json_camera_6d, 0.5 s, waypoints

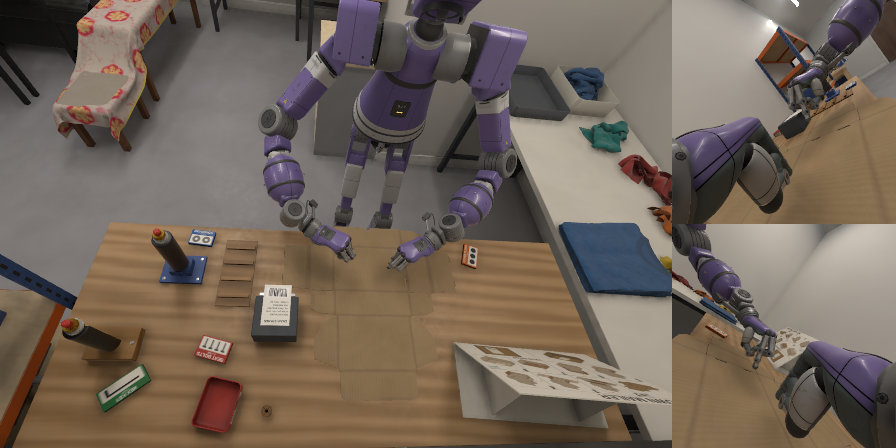R 41 103 961, 41 70 58, 77 7 -63, 0, tips 21 44 81, 18 48 125, 6 44 74, -10 41 67. L 175 134 989, -54 66 51, 66 -4 75, 0, tips 21 -44 81, 17 -48 125, 6 -43 74, -10 -41 66. Base. Camera 937, 12 -53 -84
{"right": {"position": [0.041, 0.103, 0.961], "rotation": [0.485, -0.710, 0.511, 0.772, 0.072, -0.632], "gripper": 0.000, "thumb": [0.021, 0.044, 0.081], "index": [0.018, 0.048, 0.125], "middle": [0.006, 0.044, 0.074], "ring": [-0.010, 0.041, 0.067]}, "left": {"position": [0.175, 0.134, 0.989], "rotation": [-0.518, -0.747, 0.417, 0.660, -0.039, 0.750], "gripper": 0.000, "thumb": [0.021, -0.044, 0.081], "index": [0.017, -0.048, 0.125], "middle": [0.006, -0.043, 0.074], "ring": [-0.010, -0.041, 0.066]}, "base": [0.000, 0.000, 0.000]}

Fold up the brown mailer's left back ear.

{"right": {"position": [0.041, 0.103, 0.961], "rotation": [0.485, -0.710, 0.510, 0.772, 0.074, -0.631], "gripper": 0.000, "thumb": [0.022, 0.045, 0.080], "index": [0.017, 0.049, 0.125], "middle": [0.006, 0.044, 0.075], "ring": [-0.010, 0.041, 0.066]}, "left": {"position": [0.201, 0.129, 1.006], "rotation": [-0.510, -0.760, 0.402, 0.625, -0.006, 0.780], "gripper": 0.000, "thumb": [0.021, -0.044, 0.081], "index": [0.017, -0.048, 0.124], "middle": [0.006, -0.043, 0.074], "ring": [-0.010, -0.041, 0.066]}, "base": [0.000, 0.000, 0.000]}
